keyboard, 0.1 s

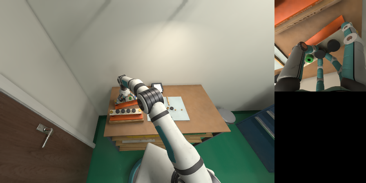R -114 790 581, 0 100 0, -28 0 96, 30, tips 0 -22 145, 89 -29 145, 13 18 146, -14 19 145, -89 -29 145. Base. Camera 1738, 0 76 65, 100 0 0

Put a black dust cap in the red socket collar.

> r1 w1 x14 thumb 0 -10 5 middle 5 7 4 ring -6 6 4
